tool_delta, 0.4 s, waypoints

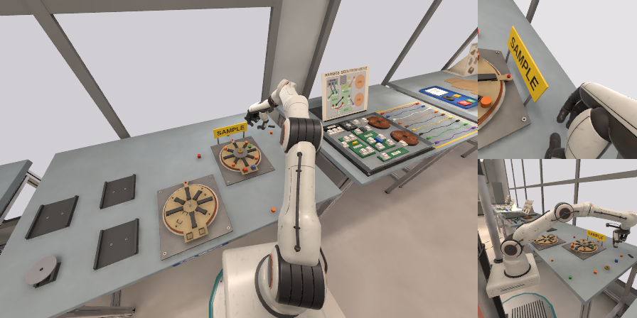R 104 593 822, 0 100 0, -82 0 57, 12, tips 25 43 154, 25 91 157, 9 62 105, -14 57 94, -30 55 84. Base. Head -8 47. Camera 631, 0 73 68, 100 0 0

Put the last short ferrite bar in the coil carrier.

R464480493500500543500t500500500i500500500m500500500r500500500l500500500 B500500500 E501500
